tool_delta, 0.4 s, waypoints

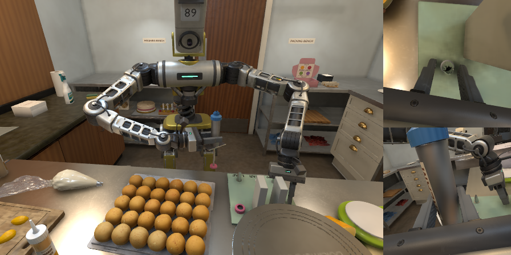R 100 370 681, 99 0 16, 16 0 -99, 33. L 318 532 523, -9 94 -33, -96 0 27, 36. Base. Camera 560, 0 44 90, 100 0 0

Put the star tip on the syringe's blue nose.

R500500500500500500467 L500500500500500500479 B500500500
